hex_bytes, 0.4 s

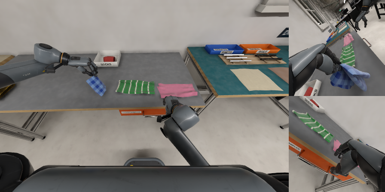R 130 486 291, 1 98 19, -1 -19 98, 41, tips 17 17 124, 26 74 125, 6 75 125, -15 75 121. L -307 385 470, 29 95 10, -91 31 -27, 0, tips 16 -37 124, 24 -51 125, 6 -50 124, -13 -48 121. Base. Head 0 52. Camera 1359, 0 79 62, 100 0 0

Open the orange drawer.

9326A3A756DA80280DA1D8018247FE7FF7E17FD8007FD7FF800800800800800800800800800FFF800800800800800800800800800800800800800800800800800
